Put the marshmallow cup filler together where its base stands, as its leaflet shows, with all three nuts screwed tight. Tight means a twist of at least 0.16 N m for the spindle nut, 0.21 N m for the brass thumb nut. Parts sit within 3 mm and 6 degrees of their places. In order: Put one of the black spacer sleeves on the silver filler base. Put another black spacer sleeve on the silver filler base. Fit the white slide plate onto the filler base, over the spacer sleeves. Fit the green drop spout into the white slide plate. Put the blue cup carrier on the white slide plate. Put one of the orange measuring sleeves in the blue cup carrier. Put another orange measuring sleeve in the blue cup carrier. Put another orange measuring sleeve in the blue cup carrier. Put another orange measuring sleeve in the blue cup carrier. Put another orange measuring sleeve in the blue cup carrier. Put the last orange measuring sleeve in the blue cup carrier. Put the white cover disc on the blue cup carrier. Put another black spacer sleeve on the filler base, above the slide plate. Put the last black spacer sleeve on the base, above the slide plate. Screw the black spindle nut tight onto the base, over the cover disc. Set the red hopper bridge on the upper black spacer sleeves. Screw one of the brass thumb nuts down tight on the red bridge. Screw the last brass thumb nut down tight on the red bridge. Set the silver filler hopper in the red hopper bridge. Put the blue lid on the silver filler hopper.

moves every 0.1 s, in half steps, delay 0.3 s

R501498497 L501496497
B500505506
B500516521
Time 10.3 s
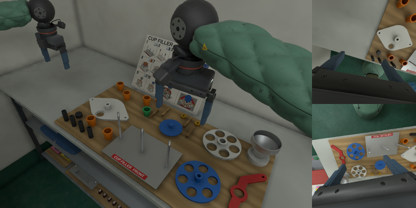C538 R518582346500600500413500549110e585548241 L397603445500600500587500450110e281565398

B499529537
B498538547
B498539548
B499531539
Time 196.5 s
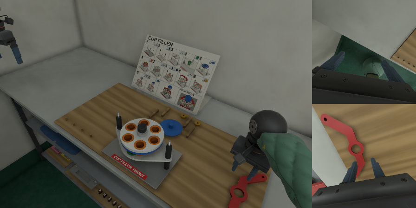C538 R577646343499600499422500563040e574589216 L344603450500600500594500466110e237566384

hold
R497496499
hold
hold
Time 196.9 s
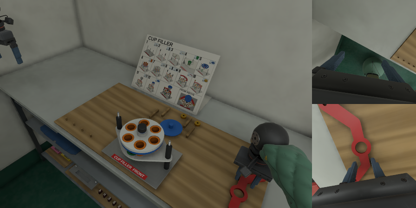C538 R581653342500600500419500559040e574590215 L344603451500600500594500466110e237566384

hold
R496494500
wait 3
R496508500
R494520500500498500500
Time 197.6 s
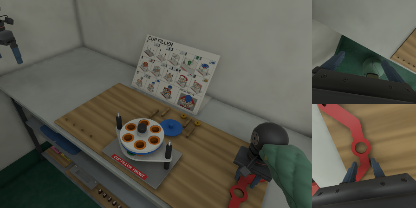C538 R580653342500600500419500559040e574590215 L344603451500600500594500466110e237566384

R496520500
R497514499
hold
hold
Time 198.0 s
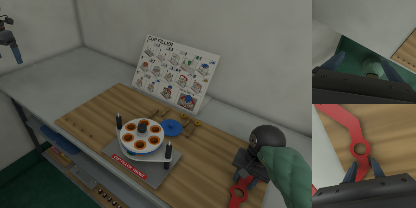C538 R580655342500600500419500559040e574590216 L343603450500600500594500466110e237566384

R497496499500500500479
hold
hold
hold
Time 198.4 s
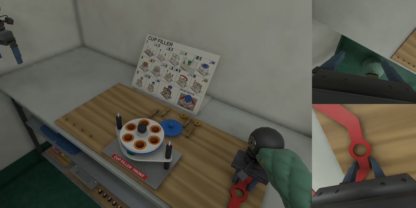C538 R580658342500600500419500558040e574590216 L344603450500600500594500466110e237566384

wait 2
R497484499
R496466500
R492434501500506500500
R483408505500516500500e502482516
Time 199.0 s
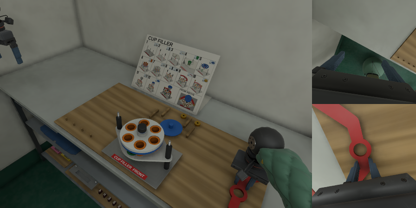C538 R580658342500600500419500558028e574590216 L344603451500600500594500466110e237566384

R468394513500532500500e502476527
R454394520500546500500e506472536
R438402529498558501500
R424408537498564501500
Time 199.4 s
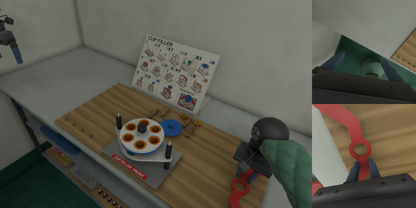C538 R578646343500600500422500563028e574589216 L344603451500600500594500466110e237565383

R413420541500566500500
R403432543500568500500
R394442547500568500500e504454580
R389452551500570500500e501448588
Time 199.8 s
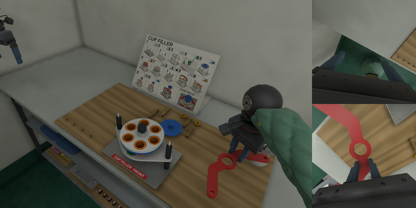C538 R565624349500600500455500589028e575583223 L343603451500600500594500466110e237565384

R390464552500568500500e498452591
R386476554500568500500e494456599
R387490551501562502500e490458599
R389500551501554502500e486462600
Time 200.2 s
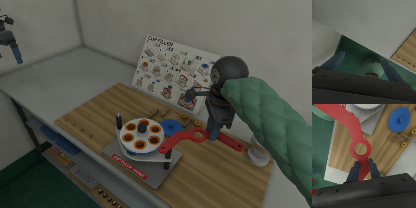C538 R544612359501600500505500600028e576574238 L344603451500600500594500466110e237565384

R401516544501538502500e485472592
R423528535501520502500e487486576
R454530520e491496553
R481524507
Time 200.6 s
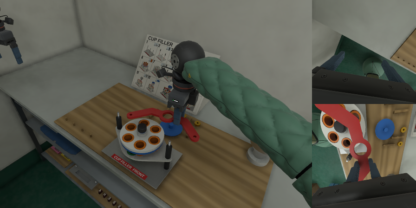C538 R519610371501600500551500586028e574565258 L343603451500600500594500466110e237566384

R496512500
hold
R499498498
R499498498500500500500 L499498498
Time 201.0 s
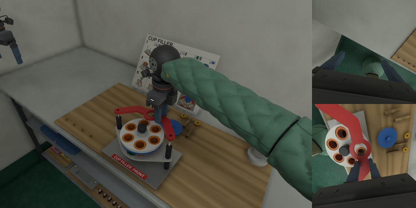C538 R508616377500600499558500581028e572563268 L343604451500600500594500466110e237565383

hold
hold
hold
hold
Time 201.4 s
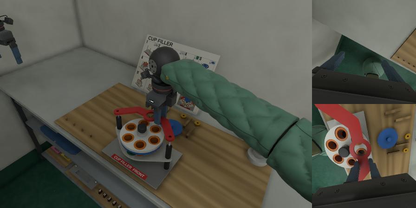C538 R508617377500600500558500581028e572563268 L343603451500600500594500466110e237565383

hold
R501496497505502507500
R500496496508502510500
R502496495
R501496497503500503500
R500496500501500502500
